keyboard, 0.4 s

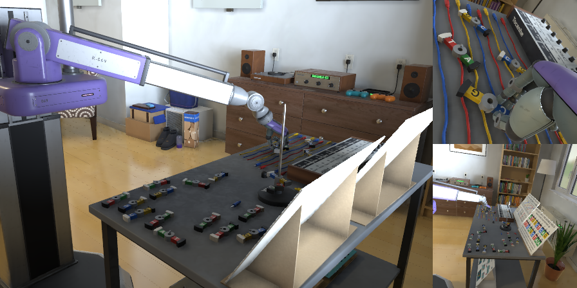R 255 489 1473, -1 99 10, 100 0 8, 9, tips 15 37 121, 24 60 122, 7 60 122, -8 28 65, -17 31 57. Base. Camera 525, 1 31 95, 100 -3 0

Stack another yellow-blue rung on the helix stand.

> a15 r58 s58 e21 l1 x9 ring -1 1 -1
